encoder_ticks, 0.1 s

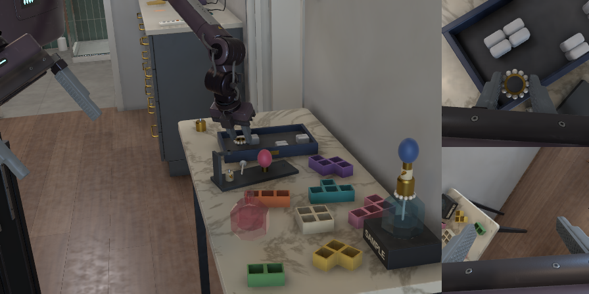R joints 53 125 -60 131 -40 3 -39, 403 -460 405, 61 -1 -79, -42 -85 -31, 110. L joints 61 51 -100 83 -61 -39 16, 455 390 62, 13 42 -90, 96 -28 1, 37. Torso joints 851. Base. Camera 756 -1039 657, -23 89 -39, 97 22 -5
2656,3470,1367,3539,1598,2079,1601,110,2739,2626,911,2987,1351,1605,2226,37,851,0,0,2048

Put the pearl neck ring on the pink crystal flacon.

2656,3470,1369,3538,1596,2080,1601,110,2786,2611,902,3071,1307,1576,2190,31,850,0,0,2048
